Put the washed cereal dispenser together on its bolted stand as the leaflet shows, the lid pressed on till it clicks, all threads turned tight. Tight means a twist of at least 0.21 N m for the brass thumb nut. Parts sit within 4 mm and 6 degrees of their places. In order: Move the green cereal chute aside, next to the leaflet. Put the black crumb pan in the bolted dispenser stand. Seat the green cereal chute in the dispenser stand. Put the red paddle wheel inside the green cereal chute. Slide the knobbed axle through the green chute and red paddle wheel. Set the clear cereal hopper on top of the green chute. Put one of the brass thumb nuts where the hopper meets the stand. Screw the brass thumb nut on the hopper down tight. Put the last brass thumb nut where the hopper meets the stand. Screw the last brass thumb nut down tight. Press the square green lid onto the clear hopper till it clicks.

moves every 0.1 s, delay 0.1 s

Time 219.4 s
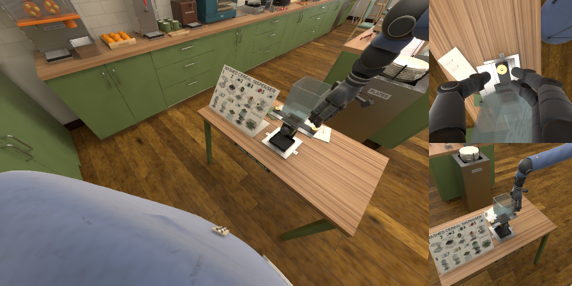C551 R619610369497600506407500463041t500467676i515532678m485531678e662498265

R540506513502517507500
R544506519503521509500
R542506527503525511500
R535508532502526512500e509529504
R520514538501527513500
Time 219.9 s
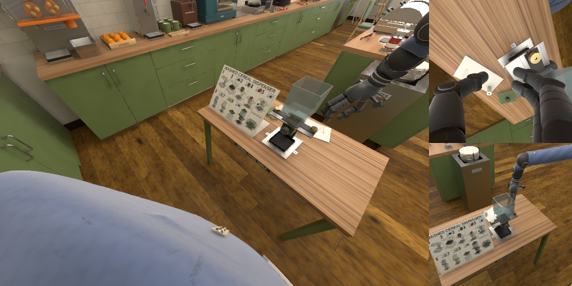C551 R641615381483598514402482503049t500463676i515535678m485535678e668512262

R505519542501528514500
R494526541500529516500
R486528539499529518500
R482529537497529519500
R479528537496528520500
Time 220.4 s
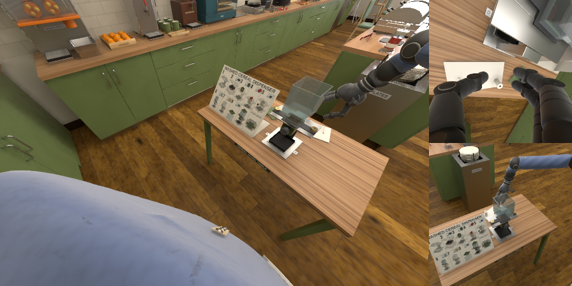C551 R638629404463590525428455553049t500463676i515535678m485535678e668536272

R478527537495527521500
R479526537494527521500e490550519
R480526538492526522500e484549523
R480525539491525523500e478551526
R480524541490524523500e471548530
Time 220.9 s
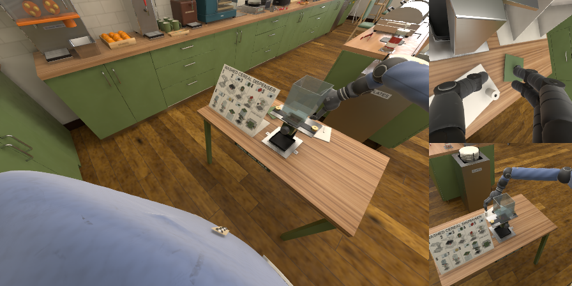C551 R629641423446577534479448583049t500463676i515535678m485535678e663556282

R480523541489523523500e466542535
R479523539488521522500e460535538
R481519536489518520500
R484514527492513515500
R487509517494508509500
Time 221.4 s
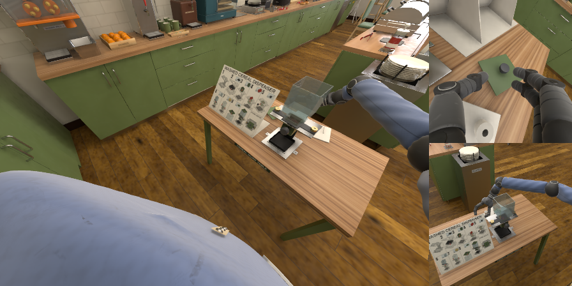C551 R620655445432559543532472590049t500463676i515535678m485535678e641578303

R491504508497505505500
R494500504499503502500
hold
hold
R497499499
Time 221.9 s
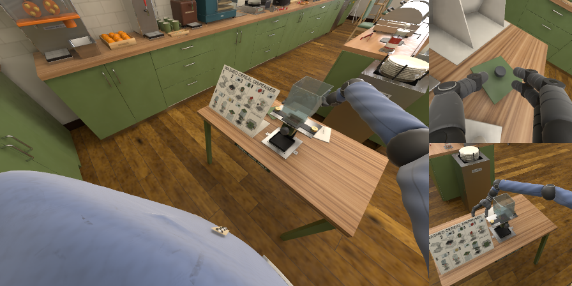C551 R618657448431557544538476590049t500463676i515535678m485535678e637580306

hold
hold
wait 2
R497499497
hold
hold
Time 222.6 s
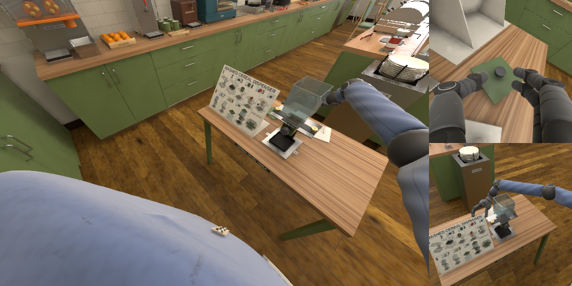C551 R618657447431557544538476589049t500463676i515535678m485535678e638581305

hold
R488506504
R479513510
R478514510
R485509507
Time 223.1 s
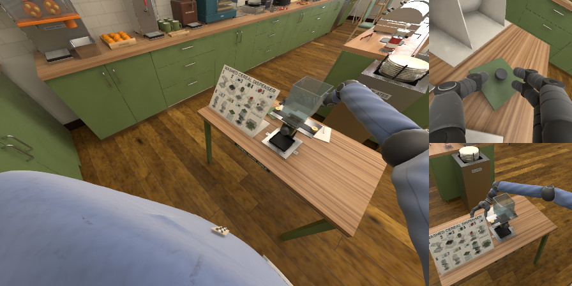C551 R612661450431557544538476590049t500463676i515535678m485535678e632583309

R491504503500500500500
R494502501
hold
R496500499
hold
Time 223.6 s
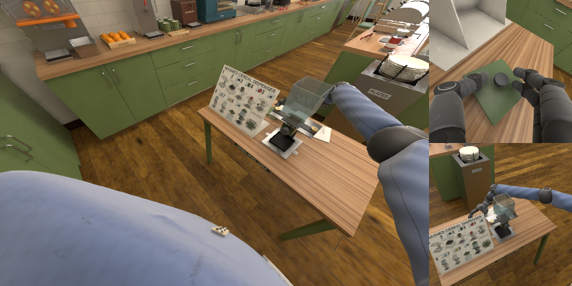C551 R609664452431557544538477590049t500463676i515535678m485535678e629583312

hold
R498498500t500503500i500497500m500497500
R497499501500501500500t500511500i500489500m500489500
Rt500511500m500489500
Rt500511500i500489500m500489500
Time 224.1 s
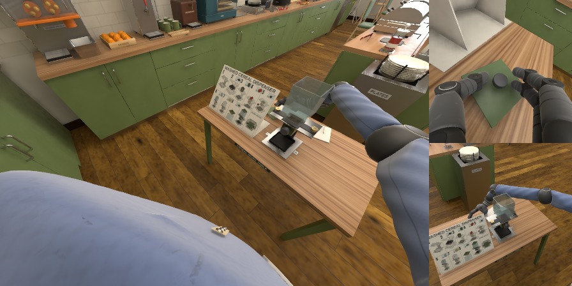C551 R609664453431557544538477589038t500469676i515529678m485530678e628583312

Rt500510500i500489500m500489500
Rt500503499i500498499m500498499
Rt500509496i500495498m500493497
Rt500516492i500492495m500487494
Rt500517493i500491496m500486495
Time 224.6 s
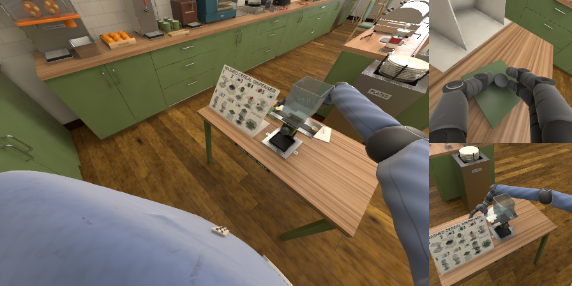C551 R609664453431557545538477589022t500477676i515519676m485524678e628583312

Rt500517493i500491497m500483494
R498497497501499499500t500515494m500481494
R500491496506495495500t500515495i500497500
R503482494513491490500m500480494
R508476489519488485500i500499500m500479493
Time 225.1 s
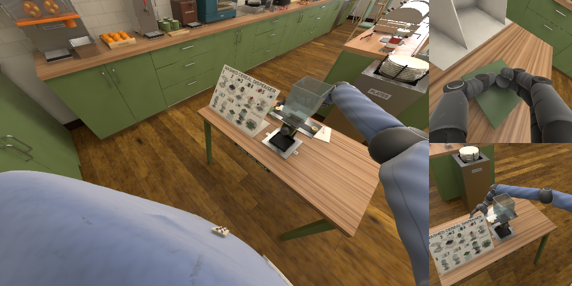C551 R609661452432558545532468589014t500481675i515509673m485526678e635583307

R512473486523485482500
R514472485523484480500t500515495i500498500m500477493
R513473485523484480500e532481473
R513473484523483480500
R514473483522483479500
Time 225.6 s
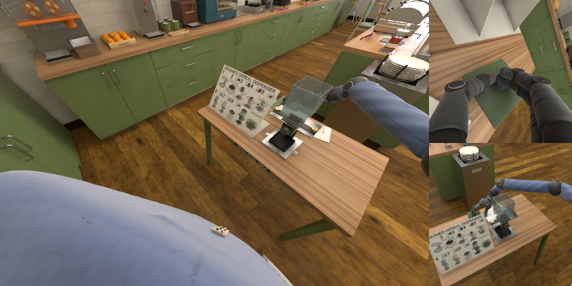C551 R617648445440561552489429570013t500481676i515507673m485526679e656574289

R514473483521483478500
R514473482520483478500t500513494i500501500m500478492
R514472482519483478500t500512495i500502501
R514472481519483477500m500479493e518470477
R513472481519483477500e516470475
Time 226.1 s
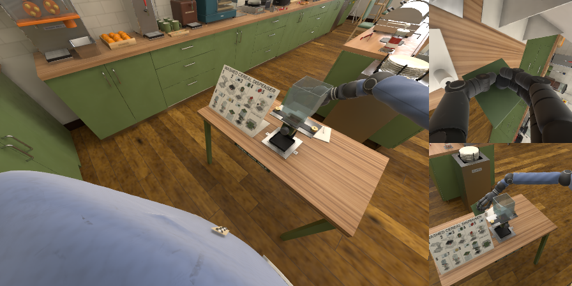C551 R625633436448563558439425527014t500481676i515508673m485526679e668558274

R513471480518483476500e516470476
R512471479517483476500e514469475
R511470479516483476500
R511471479515483475500
R511470479515482474500
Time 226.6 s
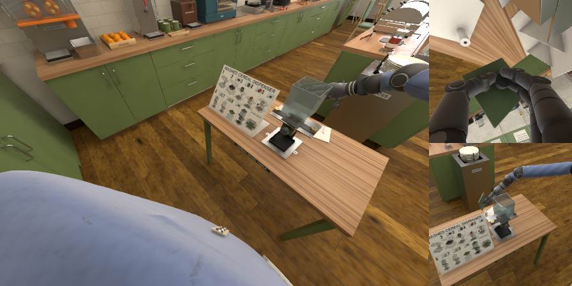C551 R633618425458564564410460481014t500481676i515509674m485526679e676540259

R510469478515482474500
R509469477514483473500e505466474
R508469476513483473500
R507467476512483473500
R507468475511483472500
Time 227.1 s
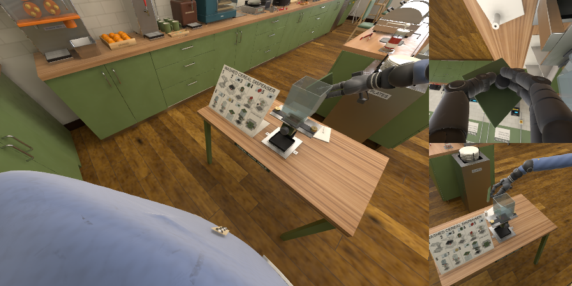C551 R640602412469565570417517447014t500481676i515509674m485526679e679521243

R505467474510482472500
R503467473509482472500e498468473
R501467473509483472500e497469472
R499467472508483471500e496471472
R497467471507483471500e495472471
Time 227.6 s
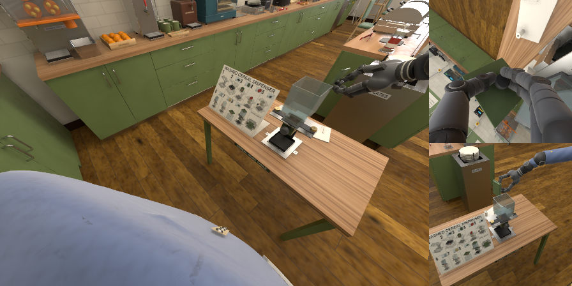C551 R643584398480564574461564434014t500481676i515509674m485526679e678503227

R495466470506483471500e494473470
R492468470505483471500e493474471
R488469469505483470500e492475471
R483470469504483470500t500511496m500478492e490475473
R479473468503483470500e494486474
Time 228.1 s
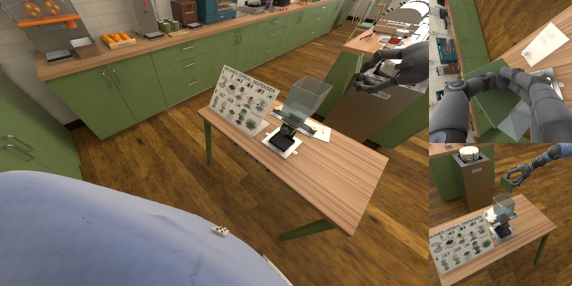C551 R639567381492563577525576440014t500481676i515509674m485526679e673487210

R475476468502483470500e498494476
R470481469501483470500e495489481
R465485471501483470500e489481487
R459491473500483470500e486477494
R456498475499484470500e484475502
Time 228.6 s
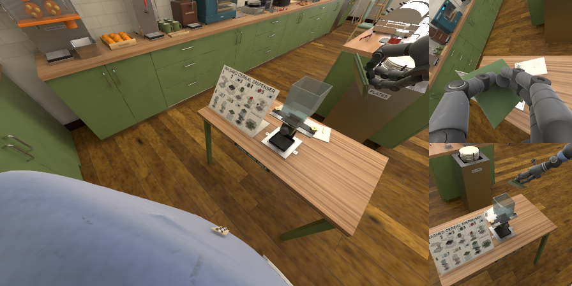C551 R624556364503561579579547461014t500480676i515509674m485526679e668478201

R455504479499484470500e482474511
R455509482498484470500e480473519
R457513485497485472500e477472528
R461515489497486475500e476474532
R470512494497490481500e480481529
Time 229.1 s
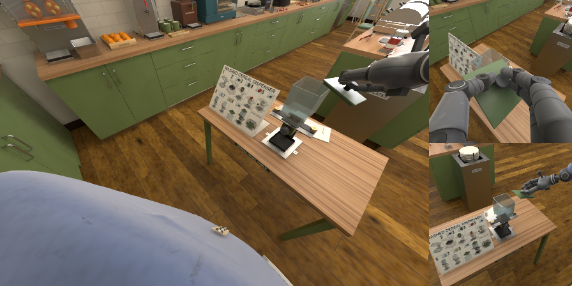C551 R603560354512559580599499486014t500480676i515509674m485525679e658464211

R479508498498493487500e486489522
R488504500499496493500
R495500500
R498498500500499499500
hold
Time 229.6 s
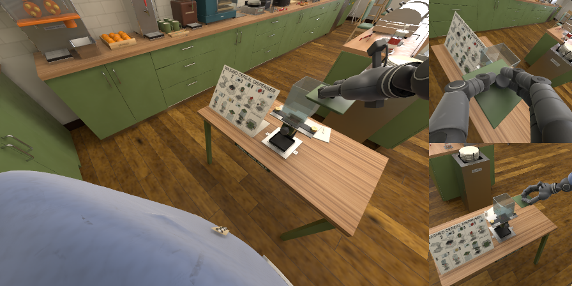C551 R594564353515558580597477499014t500480676i515509674m485525678e650456221

hold
R497499501
hold
R499499509
R501500523
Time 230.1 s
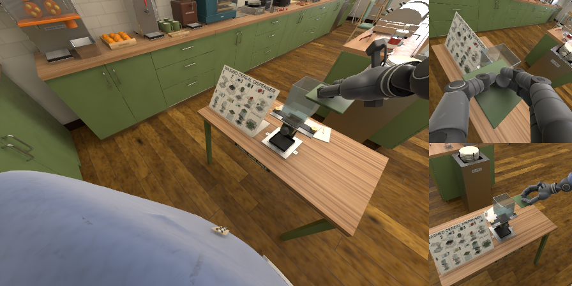C551 R594564353515558580597476499014t500480676i515509674m485525678e650456223

R502502534500501499500e500507526
R503502538e498506528
R502501538e499508526
R502501536500500500500e500509524
R502502535
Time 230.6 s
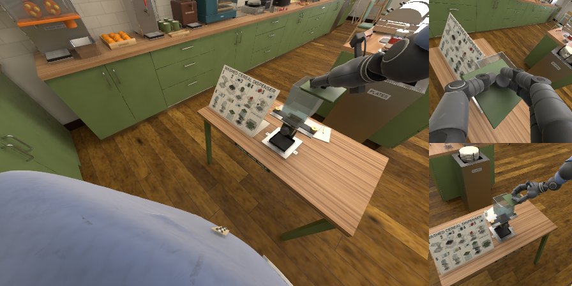C551 R596566373516558580597475498014t500480676i515509674m485525678e647459238

R503501536
R502503528500500499500
R500505514
R498505503
R498505499
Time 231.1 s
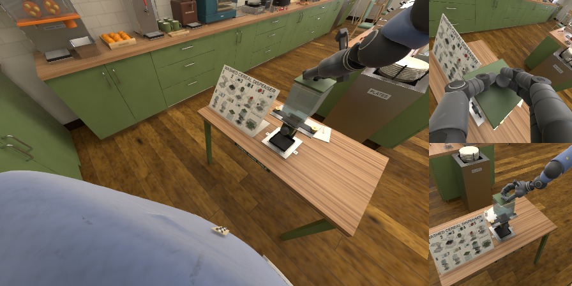C551 R598569387517559579597475499014t500480676i515509674m485525678e647463248

R498505498
R498504499e502503501
R498502499
R496500498
R496500497
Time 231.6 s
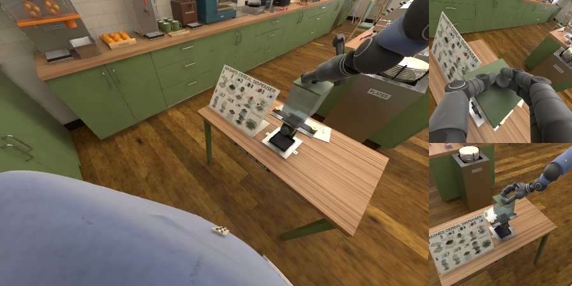C551 R598571386517558579597475498014t500480676i515509674m485526679e646463249

R496501497
Rt500510496
R497501499
hold
Rt500509497i500501500m500477492
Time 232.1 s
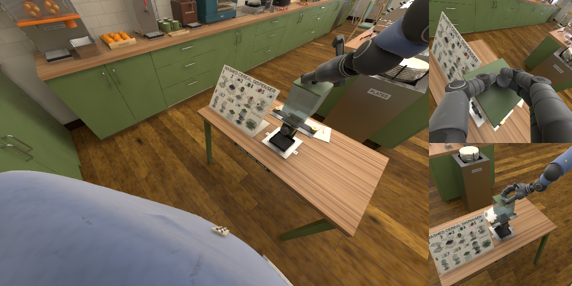C551 R598572386517558580597474498014t500481676i515509674m485526679e647463249

hold
Rm500477491
hold
R496502499
R496507499
R496509499
R497511499t500514494i500499500m500481495
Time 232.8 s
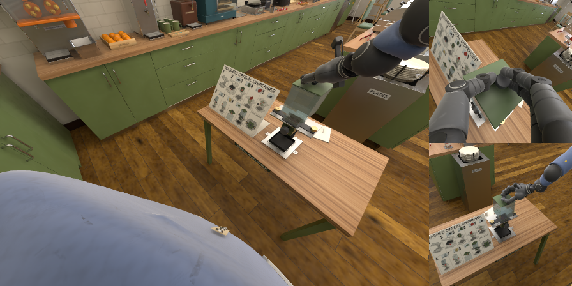C551 R598573386517558580597474498014t500482676i515509674m485527678e647464250

R498513499t500514494m500480495
R498513499i500498500m500478495
R498513499t500513494i500497499m500477494
R499513499
hold
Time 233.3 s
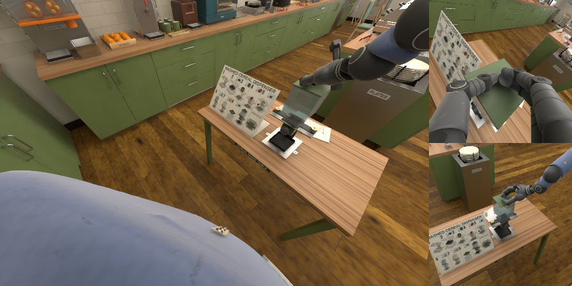C551 R598574387517557580596474498013t500484674i515510674m485530679e648465252

hold
R499508499
R499504499
R499501499
R499498499e502499496
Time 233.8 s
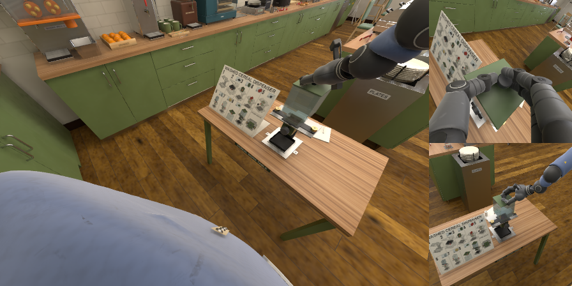C551 R598573386517558580597474498013t500484674i515510674m485529679e647465251

R498496498t500514494
R498495498
R498495499i500501500
Rt500514494i500500499m500479494
R497495499i500501500m500480494
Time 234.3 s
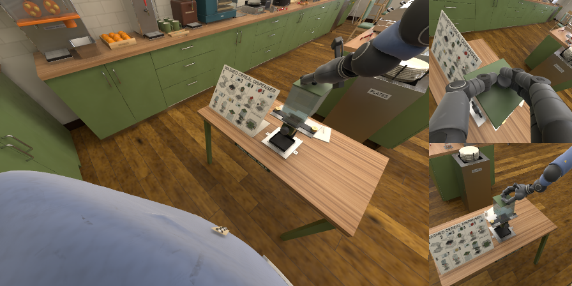C551 R597573386517559579597475498013t500483675i515508673m485528679e647464249

Rt500513494
Rt500510496m500485496
Rt500503499m500495499
Rt500499500m500501500
Rt500498500i500502500m500502500
R498499499t500496500i500504500m500503499
Rt500495500i500505500m500503499
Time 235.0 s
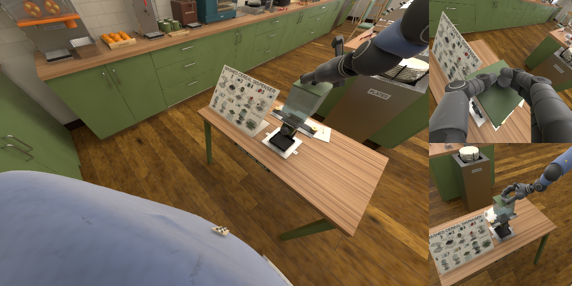C551 R597572386517558580597475498018t500480675i515510673m485532680e647463249

Rt500486501i500518503m500509498
Rt500480501i500525504m500514499
Ri500524504m500509499
Ri500516502m500502499
Rt500495500
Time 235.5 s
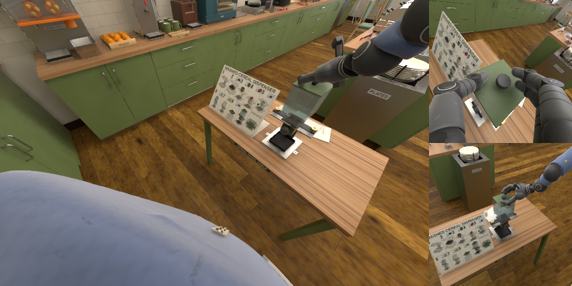C551 R597572386517558579597475498056t500461676i515536678m485543678e647463249

Rt500496500m500498500
R498497498i500502500
R495485485t500496500
R492471472t500498500
R491464466t500500501e497480462
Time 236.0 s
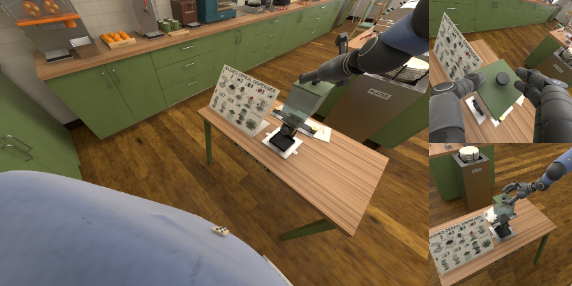C551 R596566379516558580597475498061t500457676i515540678m485541678e646460242

R491466467t500501500e496481462
R493474475e498488471
R496483485t500501500e500494481
R498492494e501498490
R498497499
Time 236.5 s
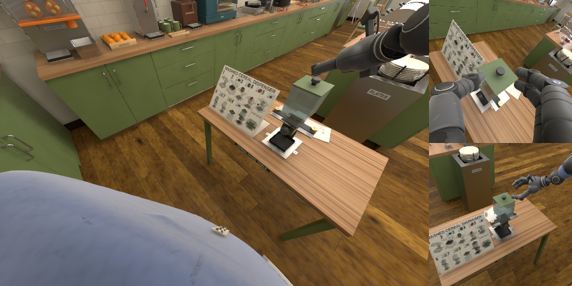C551 R594554368516558580597475499060t500458677i515540678m485541678e644452229

hold
hold
hold
hold
R498499501
hold
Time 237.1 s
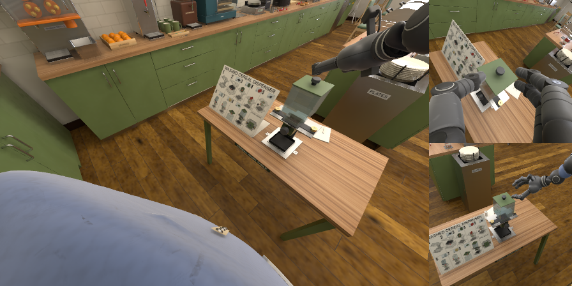C551 R594554368516558579597475499060t500458677i515540678m485541678e644452229

hold
hold
hold
hold
hold
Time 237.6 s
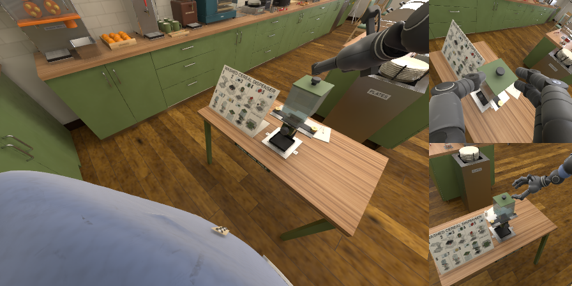C551 R594554368516559579597475499060t500458677i515540678m485541678e644452229

hold
hold
hold
hold
hold
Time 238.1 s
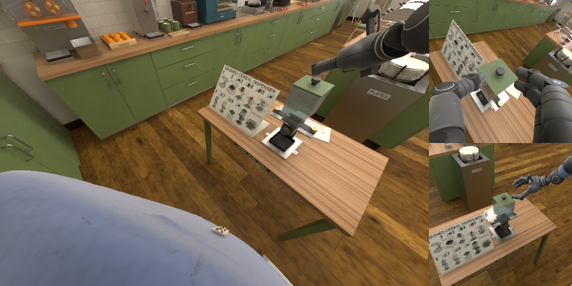C551 R594554368516559579597475499060t500458677i515540678m485541678e644452229

done
